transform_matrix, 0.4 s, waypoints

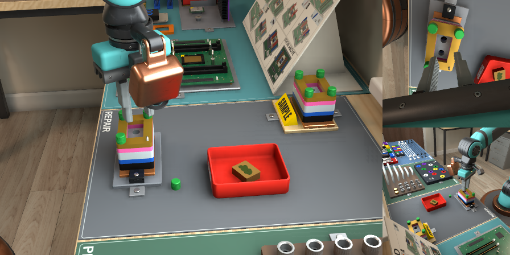R 522 266 104, 0 0 -100, 65 76 0, 27. Camera 851 -328 506, -31 78 -55, 94 35 -3
matrix: -0.758 0.652 -0.003 0.522 0.652 0.758 0.004 0.266 0.005 0.001 -1.000 0.104; gripper: 0.027

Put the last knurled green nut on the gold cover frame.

matrix: -0.997 -0.083 -0.003 0.599 -0.083 0.997 -0.003 0.221 0.004 -0.002 -1.000 0.080
